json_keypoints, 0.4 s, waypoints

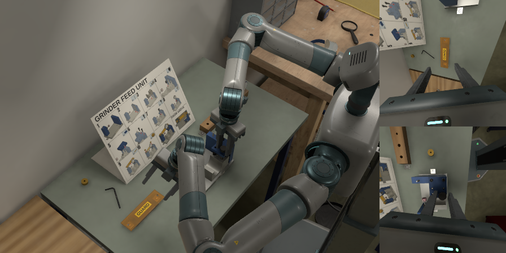R 423 107 133, 0 0 -100, -94 33 0, 35. L 527 410 188, 37 14 -92, -93 1 -37, 77. Camera 72 1131 1487, 28 -59 -76, -88 -48 4
{"right": {"points": [422.5, 107.1, 252.6, 448.9, 97.7, 132.6, 396.6, 116.2, 132.5]}, "left": {"points": [482.9, 393.6, 298.8, 482.4, 410.7, 170.6, 572.0, 409.3, 206.4]}}

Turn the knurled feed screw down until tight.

{"right": {"points": [422.7, 107.0, 252.4, 429.0, 98.3, 132.4, 416.5, 114.5, 132.4]}, "left": {"points": [483.0, 393.6, 298.7, 482.4, 410.7, 170.5, 572.1, 409.3, 206.3]}}
